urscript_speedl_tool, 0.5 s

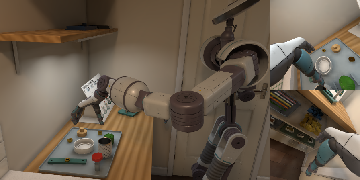R 359 802 1594, 10 99 5, -97 9 23, 119, tips 21 -14 152, 30 130 154, 6 130 155. L -236 520 1008, 1 100 0, 99 -1 -13, 119, tips 21 14 152, 30 -130 154, 6 -130 154. Base. Camera 1555, 1 31 95, 100 -3 0

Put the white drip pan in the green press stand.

speedl(in_tool([0.000, 0.000, 0.000, 0.00, 0.00, 0.00]), a=5) # right
rq_move(0) # right
set_thumb([0.000, 0.000, 0.000]) # right
set_index([0.000, 0.000, 0.000]) # right
set_middle([0.000, 0.000, 0.000]) # right
speedl(in_tool([-0.014, -0.050, 0.170, 0.00, 0.00, 0.02]), a=5) # left
rq_move(0) # left
set_thumb([0.000, 0.000, 0.000]) # left
set_index([0.000, 0.000, 0.000]) # left
set_middle([0.000, 0.000, 0.000]) # left
set_base([0.000, 0.000, 0.000])
